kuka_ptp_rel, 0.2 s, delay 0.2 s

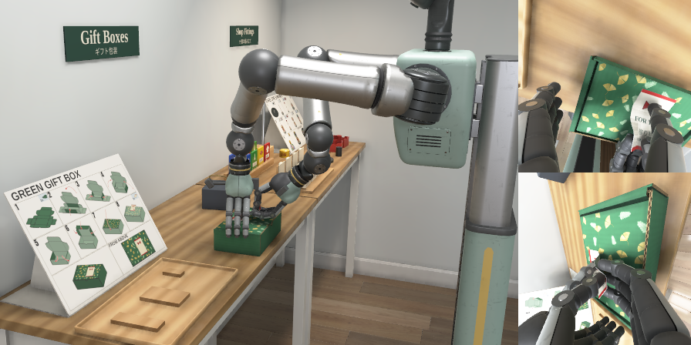R joints 100 -11 -128 110 -74 -44 35, 509 28 876, 72 2 -70, -70 -3 -72, 0, tips 0 -8 144, 23 0 144, 0 6 147, -23 1 144. L joints 101 18 -123 92 -60 8 -89, 541 103 858, 1 -1 -100, 30 -96 1, 126, tips 0 76 145, 23 -72 147, 0 -72 146, -23 -72 147. Torso joints 740. Base. Camera -15 1545 1408, 32 -91 -25, -94 -33 2

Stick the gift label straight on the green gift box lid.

R: SET_thumb({thumb_x 0.0, thumb_y -1.4, thumb_z -0.2})
R: SET_index({index_x 0.0, index_y 1.3, index_z 0.0})
R: SET_middle({middle_x 0.0, middle_y 1.0, middle_z -0.4})
R: SET_ring({ring_x 0.0, ring_y 1.7, ring_z 0.0})
L: PTP_REL {A1 0.04, A2 -0.26, A3 -0.10, A4 0.09, A5 -0.15, A6 -0.39, A7 0.14}
L: SET_thumb({thumb_x 0.0, thumb_y -1.4, thumb_z 0.1})
